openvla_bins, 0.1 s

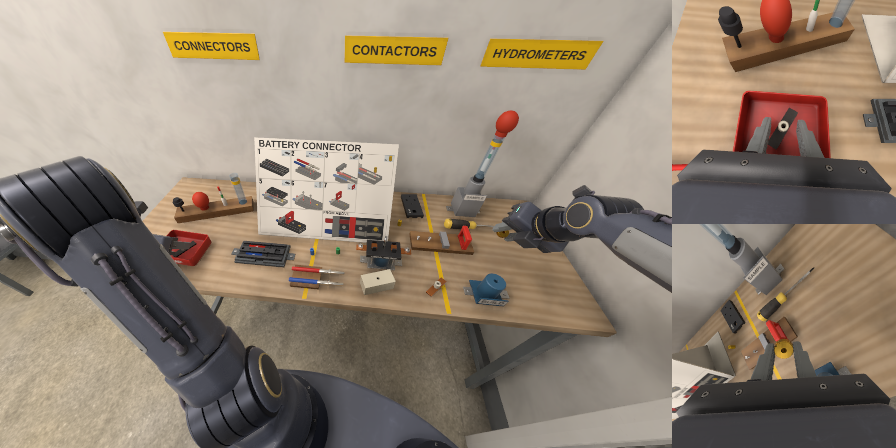R 422 21 614, -2 14 99, 77 64 -8, 26. L -468 60 732, 12 11 99, 98 14 -14, 36. Base. Head 21 46. Camera 608, 0 -69 -72

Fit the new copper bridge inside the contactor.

128 128 128 128 128 128 36 130 124 120 128 129 129 84 128 128 128 128 128
